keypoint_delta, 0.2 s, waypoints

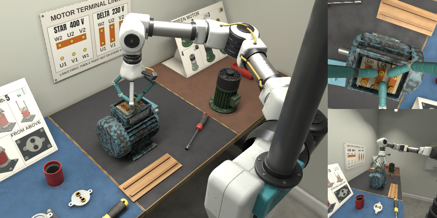R -76 752 888, 0 100 0, -86 0 -52, 19, tips 0 -16 167, 14 8 168, -13 8 168. Base. Camera 947, 3 65 76, 100 -5 0

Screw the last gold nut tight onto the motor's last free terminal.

R500488500491499505509500496t500500500i500500500m500500500
